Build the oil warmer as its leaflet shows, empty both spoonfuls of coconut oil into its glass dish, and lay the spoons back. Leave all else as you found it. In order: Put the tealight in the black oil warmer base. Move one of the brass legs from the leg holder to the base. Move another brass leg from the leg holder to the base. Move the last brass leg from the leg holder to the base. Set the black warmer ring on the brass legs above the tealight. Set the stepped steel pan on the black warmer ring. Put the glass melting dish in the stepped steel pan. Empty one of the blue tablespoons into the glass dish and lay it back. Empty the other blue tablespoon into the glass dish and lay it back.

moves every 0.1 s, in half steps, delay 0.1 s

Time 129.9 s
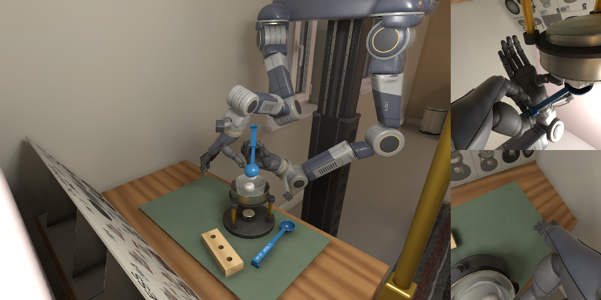C524 R499600430526596486416529545096t515464607i521630607m504630608r487631604l470623586e555567484 L520580437475411461596483478011t515467624i523441626m507441625r490457556l478458551e626581447

R503502497
R500502497
R500500497
R503500497
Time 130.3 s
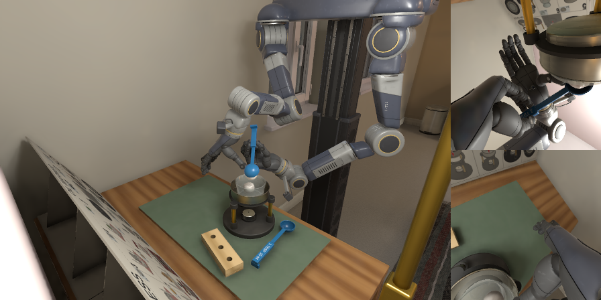C524 R499601429526596486416529545096t515464607i521630607m504630608r487631604l470623586e555566484 L520580437475411461596483478011t515467624i523441626m507441625r490457556l478458551e626581447

R503502497
R502502496
R502502496
hold
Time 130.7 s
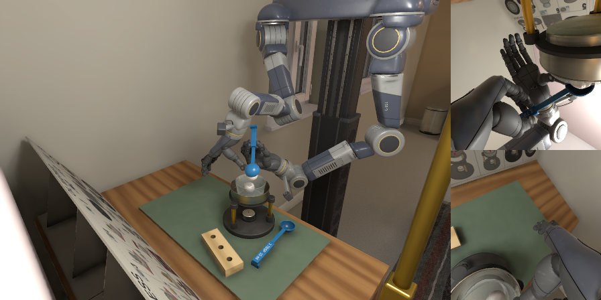C524 R500602428526596486416529545096t514464607i521630607m504630608r487631604l470623586e555566483 L520580437475411461596483478011t515467624i523441626m507441625r490457556l478458551e626581447

R502500499t501499499 Li498513495
R502500496
R502502496
R503502497
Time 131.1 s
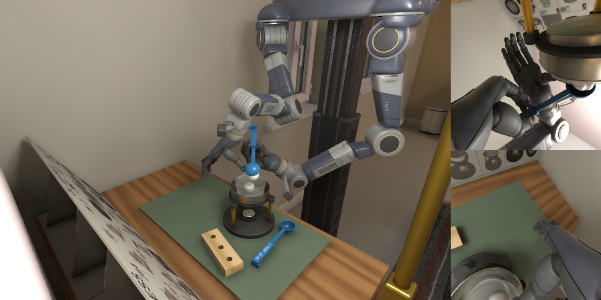C524 R500602426526596486416529545096t515464606i521630607m504630608r487631604l470623586e555566483 L520580437475411461596483478011t515467624i523441626m507441625r490457556l478458551e626581447

R503502497
R502500496
R500500497t501499500
R502502499
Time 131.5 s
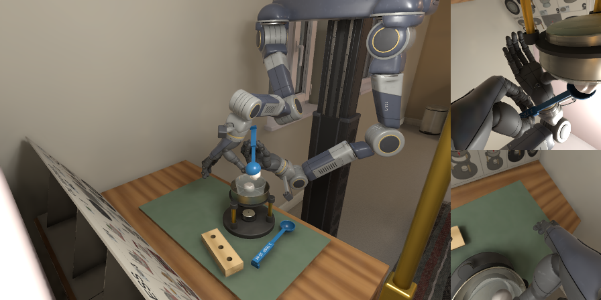C524 R500602425526596486416529545096t515464606i521630607m504630608r487631604l470623586e555565482 L520580437475411461596483478011t514467624i523441626m507440625r490457556l478458551e626581447

R503502497
R503502497
R502500499
hold
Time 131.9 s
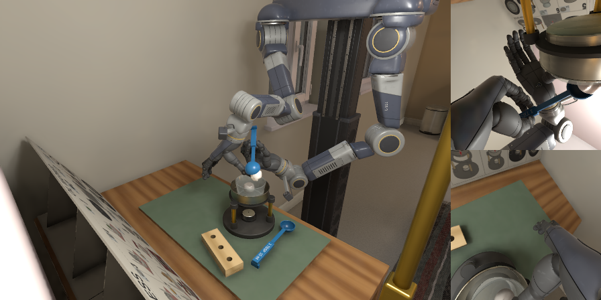C524 R500603425526596486416529545096t515463606i521630607m504630608r487631604l470623586e555565482 L520580437475411461596483478011t514467624i523441626m507440625r490457556l478458551e626581447

hold
Rt501500499
hold
Rt500500499
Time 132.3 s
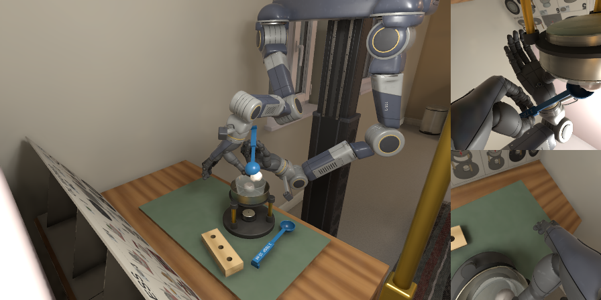C524 R500603424526596486416529545096t516463606i521630607m504630608r487631604l470623585e555565482 L520580437475411461596483478011t514467624i523441626m507441625r490457556l478458551e626581447

Rt499500500
hold
hold
hold
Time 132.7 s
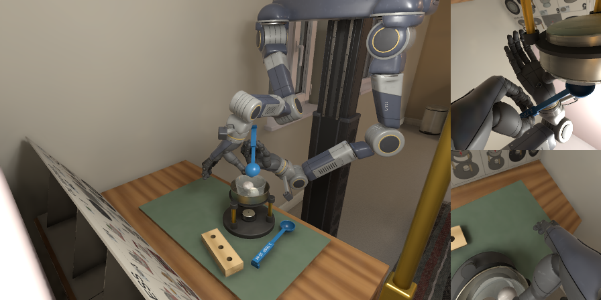C524 R500603424526596486416529545096t515463606i521630607m504630608r487631604l469624585e554565482 L520580437475411461596483478011t514467624i523441626m507441625r490457556l478458551e626581447

R485496510
R470492520
R458488528 Lt504478492i499513495m499510496
R452486533500496500500
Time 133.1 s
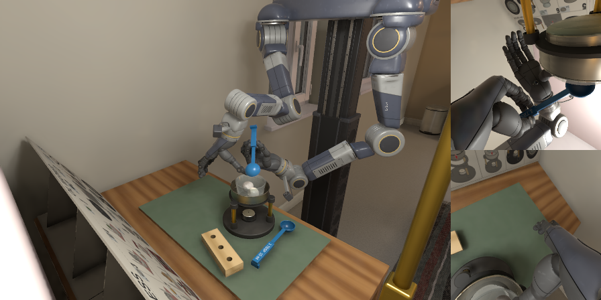C524 R496602427526596486416529545096t515463606i521630607m504630608r487631604l469624585e553565482 L520580437475411461596483478011t515467624i523441626m507441625r490457556l478458551e626581447

R448484541500480506500
R449482548498464510500
R450480555497450513500
R448478559499440517500 L501498502501500502500
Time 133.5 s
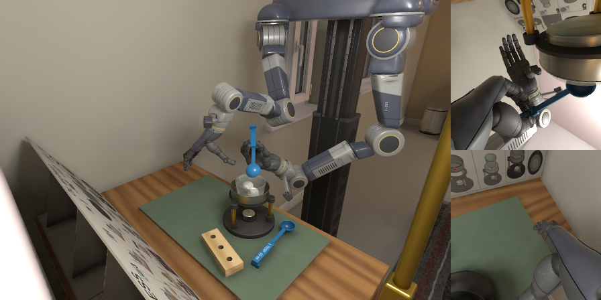C524 R484599436524597490408526528096t515463606i521630607m504630608r487631604l469624585e549568486 L520580437475411461596483478011t515467624i524442626m507440625r490457556l478458551e626581447

R448478562499436517500 L500492500510498502500
R448478562499436517500e486524548 L499482496521496503500
R449476564499438517500 L498470488535494504500
R451476562499438517500 L500460482548490507500
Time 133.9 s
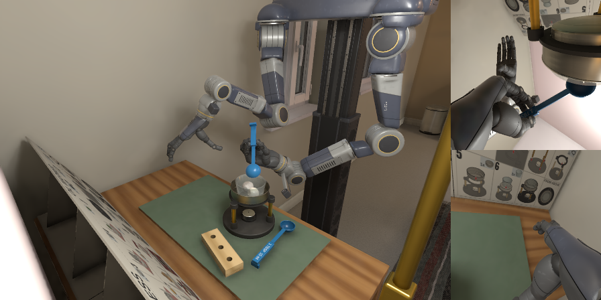C524 R472594449514599498403513482096t515463606i521630607m504630608r487631604l469624585e546575497 L520577436478416451597487478011t515467624i524442626m507440625r490457556l478458551e626581447

R452480561499440517500 L501456476556488510500
R454482557497444515500 L501456470560488512500
R464484544497456513500 L502458462562490511500
R478490529499472508500 L504460458562490511500t505478492
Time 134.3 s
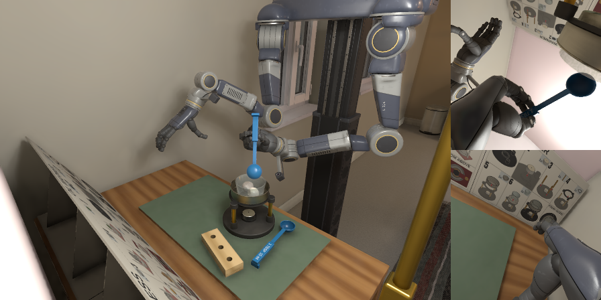C524 R461590462503600500418502443096t515463606i521630607m504630608r487631604l469624585e541578504 L520569428489443419599503484011t515467624i524442626m507440625r490457556l478458551e625581446

R493494514501486504500 L507464455562488511500
L508468454562488511500
R503498500 L510472450562488511500
L510478450562488511500
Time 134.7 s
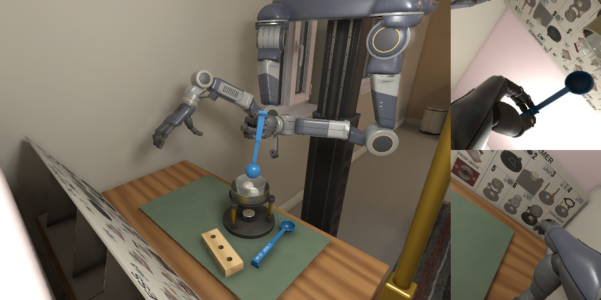C524 R459589465500600500424500435096t515463606i521630607m504630608r487631604l469624585e539578504 L521563417500485401599516497011t516467624i524441626m507441625r490457556l478458551e623581449

L510484450562490511500
L513488450562490511500
L514494452560488509500
L514500452560488509500
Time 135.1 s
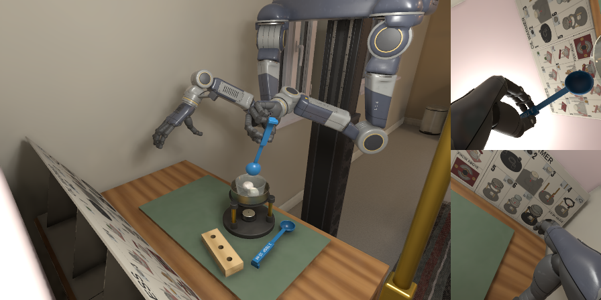C524 R459589465500600500424500435096t515463606i521630607m504630608r487631604l469624585e539578504 L524562406508532405597521515011t517467624i524441626m507441625r490457556l478458551e617582454

L514504454562488511500
L515508459562488511500e424486537
L513514466562490511500
L512520471560488512500
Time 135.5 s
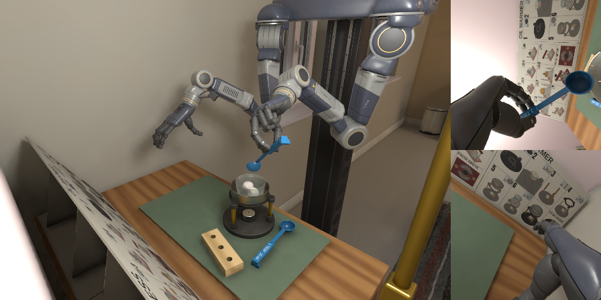C524 R459589465500600500424500435096t515463606i521630607m504630608r487631604l469624585e539578504 L527565397512571431593517533011t517467624i524441626m507441625r490457556l478458551e603580462

L513524476543478514500
L516528481524468513500
L520530486507460512500
L521528490493456511500t502478492
